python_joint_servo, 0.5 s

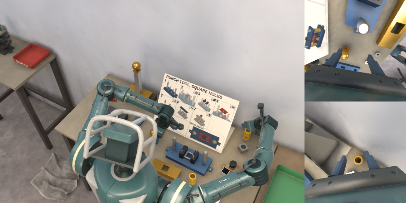R joints 105 42 -122 58 -40 49 -49, 669 -301 126, 43 44 -78, 71 -70 0, 54. L joints 106 20 -103 106 101 -90 -3, 391 67 110, 0 19 -98, -100 -6 -1, 76. Torso joints 318. Base. Camera -396 -442 1429, 55 38 -75, 52 -85 -5
right.servo_j([1.833, 0.739, -2.136, 1.006, -0.694, 0.854, -0.854])
right.gripper.move(0.054)
left.servo_j([1.848, 0.350, -1.805, 1.854, 1.768, -1.564, -0.053])
left.gripper.move(0.076)
torso.move(0.318)
base.move(0.000, 0.000, 0.000)

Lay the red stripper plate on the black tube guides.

right.servo_j([1.835, 0.739, -2.136, 1.007, -0.695, 0.855, -0.852])
left.servo_j([1.885, 0.787, -1.872, 2.052, 1.698, -1.545, -0.196])
torso.move(0.317)
